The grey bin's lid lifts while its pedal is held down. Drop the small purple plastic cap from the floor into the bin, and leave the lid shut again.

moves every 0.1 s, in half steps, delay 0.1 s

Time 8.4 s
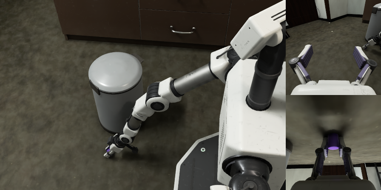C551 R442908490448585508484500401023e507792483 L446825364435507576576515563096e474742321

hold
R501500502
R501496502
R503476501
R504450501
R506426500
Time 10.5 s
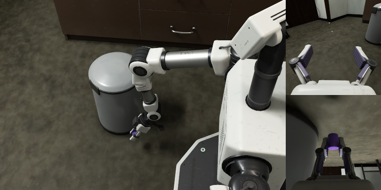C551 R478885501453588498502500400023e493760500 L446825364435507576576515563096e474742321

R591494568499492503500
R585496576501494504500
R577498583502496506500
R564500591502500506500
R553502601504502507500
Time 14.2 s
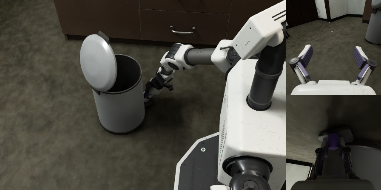C551 R489903572451587506517516403024e529788533 L446825364435507576576515563096e474743321

hold
R495518483
R495518485 L501498504
hold
hold
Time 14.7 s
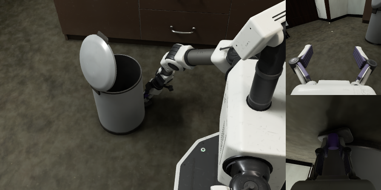C551 R489904572451587506517516403024e529788532 L446825364435507576576515563096e474743321

R492422528491480518500
R491324570486460534500
R495248571475454548500
R499226517462452558500 L502496499
R502208468447448563500
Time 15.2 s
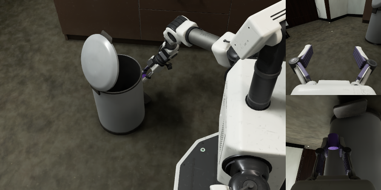C551 R486866582432571482537512408023e531765550 L446825364435507576576515563096e474743321

R512204431433440561500
R481276407443448545500
R416398392468470525500
R395488405488488508500 L499502498
R439510448
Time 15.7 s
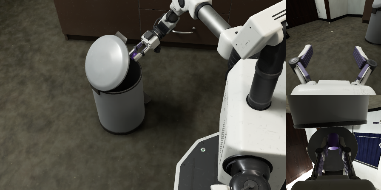C551 R476816561429527435567498426023e542735562 L446825364435507576576515563096e474743321

R487500485
hold
hold
R499496498 L501500497
R499496498500500500525
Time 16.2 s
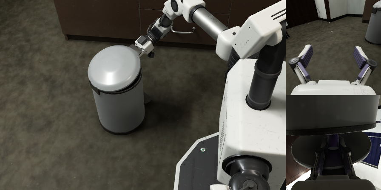C551 R472817558429527435567497426023e535736558 L446825364435507576576515563096e474742321

hold
hold
hold
R507498502
R532498521
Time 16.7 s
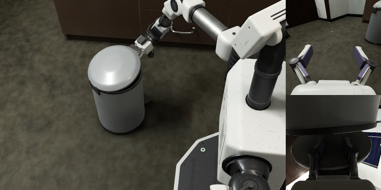C551 R472817558429526435567497426048e535736558 L446825364435507576576515563096e474742320

R559496542
R579496557
R586498561500500500540
R587498563500500500540
R579498557500500500540
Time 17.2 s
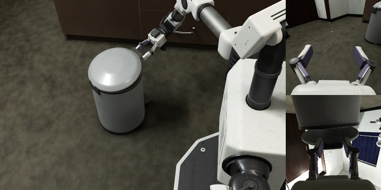C551 R489817571429527435567497425058e546738563 L446825364435507576576515563096e474743321

R548498533500500500528
R518498511
hold
hold
hold
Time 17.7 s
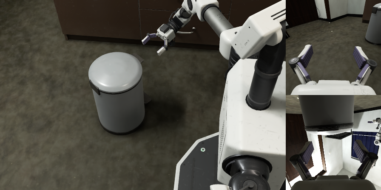C551 R498817577429527435566497425096e552741565 L446825364435507576576515563096e474743321

hold
hold
hold
hold
hold
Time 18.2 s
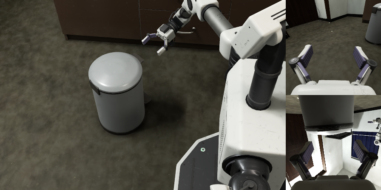C551 R498817577429527435566497425096e552741565 L446825364435507576576515563096e474743321

done
